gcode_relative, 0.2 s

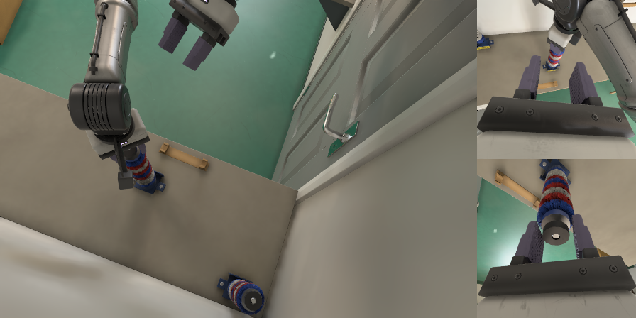R 244 -123 261, 0 0 -100, 55 -84 0, 42. L 128 -20 446, 70 -45 -55, -54 -84 0, 43. Base. Camera 459 55 841, -36 9 -93, -9 99 13

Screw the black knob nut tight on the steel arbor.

T1 G91 G1 X-0.5 Y0.1 Z-0.2 A-0.2 B0.0 C-7.2 S44.8
